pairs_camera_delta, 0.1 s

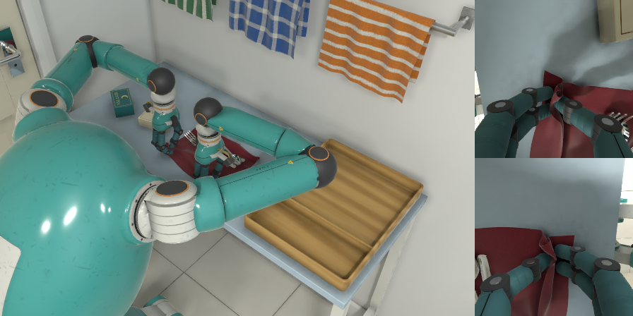R -72 60 1329, -1 73 68, -66 51 -55, 5, tips 0 -13 145, 12 9 146, -12 10 146. L -201 -31 1426, 0 73 68, 65 -51 56, 0, tips 0 9 145, 12 -9 146, -12 -7 146. Base. Camera 966, 1 -73 -68

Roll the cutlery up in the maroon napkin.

R: position x=+0 y=+4 z=+2 rotation rx=-0.5 ry=-0.3 rz=+0.1 grip=-5 thumb thumb_x=+0 thumb_y=+5 thumb_z=+0 index index_x=+0 index_y=-4 index_z=+0 middle middle_x=+0 middle_y=-4 middle_z=+0 | L: position x=+0 y=+2 z=+2 rotation rx=-0.1 ry=-0.2 rz=+0.1 thumb thumb_x=+0 thumb_y=-4 thumb_z=+0 index index_x=+0 index_y=+4 index_z=+0 middle middle_x=+0 middle_y=+4 middle_z=+0 | base forward=+0 left=+0 turn_left=+0.0
